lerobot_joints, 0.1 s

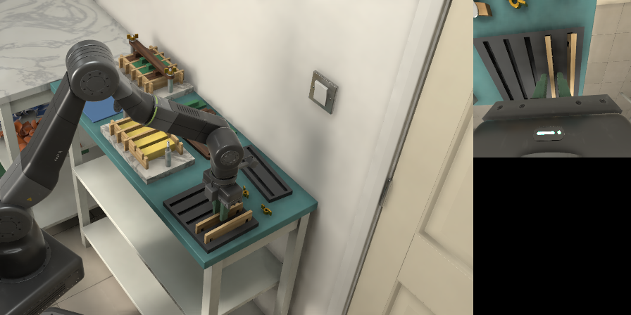R joints 35 39 80 0 60 -20, 448 -357 47, 0 0 -100, -27 -96 0, 20. Torso joints 399. Base. Camera -471 -981 1234, 63 40 -66, 59 -80 7
{"j1.pos": 35.5, "j2.pos": 39.3, "j3.pos": 80.3, "j4.pos": 0.0, "j5.pos": 60.5, "j6.pos": -19.8, "grip.pos": 18, "t1.pos": 398.7, "forward.pos": 0.0, "left.pos": 0.0, "turn_left.pos": 0.0}

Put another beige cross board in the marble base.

{"j1.pos": 35.5, "j2.pos": 39.3, "j3.pos": 80.3, "j4.pos": 0.0, "j5.pos": 60.5, "j6.pos": -19.8, "grip.pos": 0, "t1.pos": 398.7, "forward.pos": 0.1, "left.pos": 0.1, "turn_left.pos": 0.0}
